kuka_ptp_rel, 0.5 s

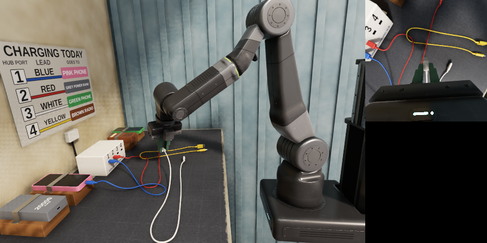R joints -18 24 97 -29 55 88, 541 0 71, 24 -34 -91, -81 -58 0, 15. Torso joints 333. Base. Camera 329 733 371, 17 -95 -26, -99 -16 -7

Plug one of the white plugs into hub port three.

PTP_REL {A1 3.48, A2 1.47, A3 -2.95, A4 2.39, A5 -8.33, A6 -22.74}
GRIP(0.0)
